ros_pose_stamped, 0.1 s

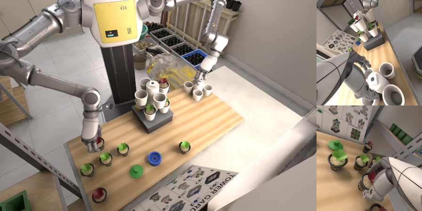R 648 -266 68, 0 0 -100, 89 -46 0, 40, tips 14 22 134, 25 79 135, 6 77 135, -11 44 68. L 469 391 128, 0 0 -100, -53 84 0, 75, tips 11 -5 134, 26 -96 135, 7 -97 136, -11 -43 71. Camera 1094 -166 795, -59 27 -76, 38 92 3
right_pose: {position: {x: 0.6481, y: -0.2656, z: 0.0680}, orientation: {x: -0.856, y: -0.517, z: -0.002, w: 0.001}}
right_gripper: {position: 0.0397}
right_thumb: {thumb_x: 0.0139, thumb_y: 0.0221, thumb_z: 0.1337}
right_index: {index_x: 0.0254, index_y: 0.0788, index_z: 0.1352}
right_middle: {middle_x: 0.0064, middle_y: 0.0771, middle_z: 0.1350}
right_ring: {ring_x: -0.0109, ring_y: 0.0435, ring_z: 0.0677}
left_pose: {position: {x: 0.4691, y: 0.3909, z: 0.1279}, orientation: {x: 0.278, y: -0.960, z: -0.001, w: 0.002}}
left_gripper: {position: 0.0751}
left_thumb: {thumb_x: 0.0111, thumb_y: -0.0053, thumb_z: 0.1342}
left_index: {index_x: 0.0261, index_y: -0.0962, index_z: 0.1353}
left_middle: {middle_x: 0.0065, middle_y: -0.0969, middle_z: 0.1356}
left_ring: {ring_x: -0.0108, ring_y: -0.0433, ring_z: 0.0712}

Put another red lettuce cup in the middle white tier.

right_pose: {position: {x: 0.6481, y: -0.2648, z: 0.1062}, orientation: {x: -0.853, y: -0.521, z: -0.002, w: 0.001}}
right_gripper: {position: 0.0246}
right_thumb: {thumb_x: 0.0140, thumb_y: 0.0323, thumb_z: 0.1318}
right_index: {index_x: 0.0245, index_y: 0.0724, index_z: 0.1344}
right_middle: {middle_x: 0.0064, middle_y: 0.0705, middle_z: 0.1332}
right_ring: {ring_x: -0.0109, ring_y: 0.0435, ring_z: 0.0654}
left_pose: {position: {x: 0.4688, y: 0.3910, z: 0.1280}, orientation: {x: 0.278, y: -0.960, z: -0.001, w: 0.002}}
left_gripper: {position: 0.0753}
left_thumb: {thumb_x: 0.0110, thumb_y: -0.0056, thumb_z: 0.1342}
left_index: {index_x: 0.0261, index_y: -0.0964, index_z: 0.1353}
left_middle: {middle_x: 0.0065, middle_y: -0.0973, middle_z: 0.1356}
